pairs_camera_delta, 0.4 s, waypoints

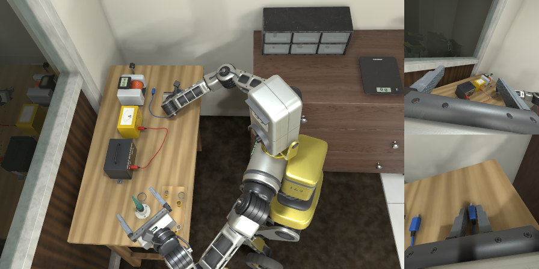R -114 -208 1838, 13 -42 90, 99 5 -12, 21. L -193 207 1110, -62 -61 48, 76 -63 17, 110. Base. Camera 1503, -8 -49 -87

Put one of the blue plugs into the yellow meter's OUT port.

R: position x=+0 y=-2 z=-4 grip=-21 | L: position x=+0 y=+0 z=+0 | base forward=+0 left=+0 turn_left=+0.0
